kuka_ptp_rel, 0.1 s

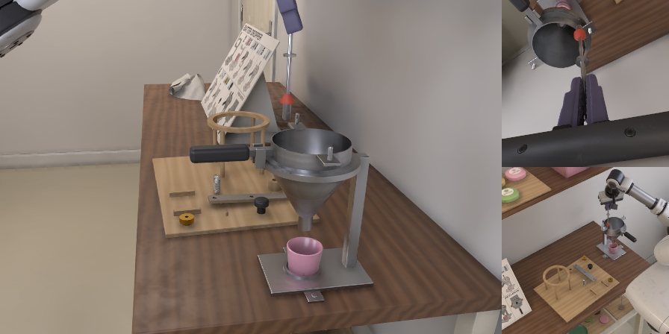R joints 68 109 -60 89 -85 105 -134, 747 -188 362, 33 -12 -94, 35 94 0, 5. Torso joints 633. Camera 554 -842 429, 19 90 -38, 98 -20 2

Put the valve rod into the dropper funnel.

PTP_REL {A1 0.21, A2 -0.29, A3 -0.58, A4 -2.17, A5 -0.74, A6 -0.53, A7 -2.59}
GRIP(0.0)
